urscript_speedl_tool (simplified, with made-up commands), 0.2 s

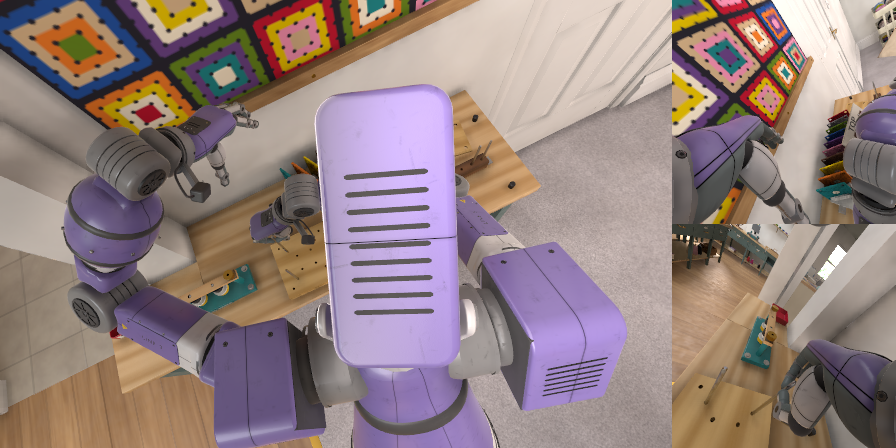R -283 809 258, -7 100 0, -99 -7 -13, 0, tips 19 37 106, 19 53 108, 7 45 63, -11 43 56. L -263 520 337, -3 98 17, -41 14 -90, 96, tips 15 12 123, 21 -106 124, 4 -106 125, -13 -107 122. Base. Camera 926, -15 93 34, 99 16 0

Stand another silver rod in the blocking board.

right: speedl(in_tool([0.000, -0.002, 0.011, 0.00, 0.00, 0.00]), a=5)
right: rq_move(255)
right: set_thumb([0.000, 0.000, 0.000])
right: set_index([0.000, 0.000, 0.000])
right: set_middle([0.000, 0.000, 0.000])
right: set_ring([0.000, 0.000, 0.000])
left: speedl(in_tool([0.000, 0.000, 0.000, 0.00, 0.00, 0.00]), a=5)
left: rq_move(0)
left: set_thumb([0.000, 0.000, 0.000])
left: set_index([0.000, 0.000, 0.000])
left: set_middle([0.000, 0.000, 0.000])
left: set_ring([0.000, 0.000, 0.000])
set_base([0.000, 0.000, 0.00])
